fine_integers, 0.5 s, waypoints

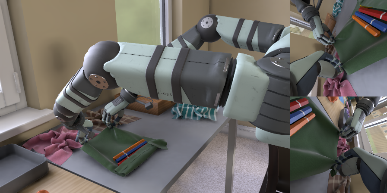R 658 -28 791, 31 -8 -95, 43 90 7, 0, tips 13 37 102, 17 48 105, 4 47 104, -11 44 102. L 662 121 787, 30 2 -95, -25 97 -6, 0, tips 12 -40 102, 18 -49 106, 3 -45 104, -11 -42 102. Base. Camera 13 657 1223, 55 -77 -33, -82 -57 -4
65779,-2757,79080,6378,27412,-93,0,1263,3748,10181,1661,4830,10455,399,4686,10378,-1057,4431,10240,66159,12065,78699,-3774,28157,-280,0,1182,-4010,10207,1790,-4900,10576,317,-4504,10411,-1067,-4185,10218,0,0,0

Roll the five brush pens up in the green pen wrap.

64950,-2795,80600,5733,27559,-4,0,1525,5197,9504,1740,3702,10005,409,4269,10189,-1057,4424,10241,65186,12118,80300,-3340,28221,-353,0,1381,-4377,10088,1719,-4128,10278,369,-4445,10383,-1067,-4177,10219,4,2,2
